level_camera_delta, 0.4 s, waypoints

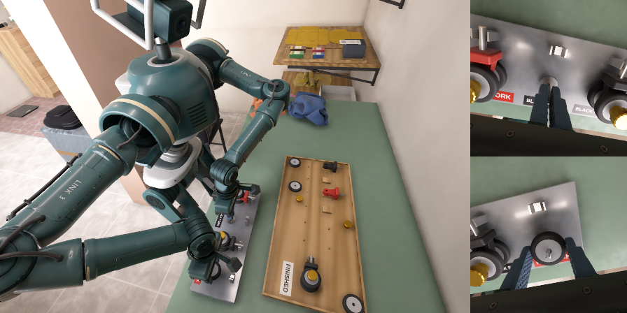R -113 649 239, 0 100 0, -27 0 -96, 48. L -64 650 413, -1 100 0, -29 -1 -96, 5. Base. Camera 703, -5 68 73, 100 7 0

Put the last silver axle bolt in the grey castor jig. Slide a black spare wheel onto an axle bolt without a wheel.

R500519500500500500488 L500500500500500500495 B500500500
